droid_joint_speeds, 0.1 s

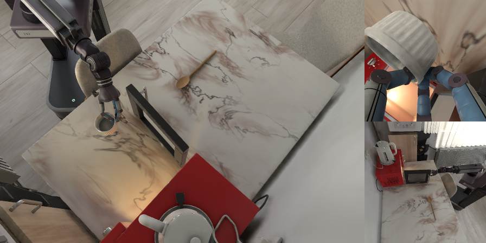R joints -41 23 23 -26 -48 -68, 593 367 867, 72 19 -67, -41 90 -18, 0, tips 0 -15 145, 5 2 146, -4 -1 146. Torso joints 551. Camera 1022 580 1957, -35 6 -93, 5 100 4

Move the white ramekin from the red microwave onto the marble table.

[-0.60, -0.016, -0.016, -0.55, -0.63, 1.00, 0.83, 0.000, 0.000, 0.000, 0.000, 0.000, 0.000, 0.000, 0.000, 0.000, -0.001]
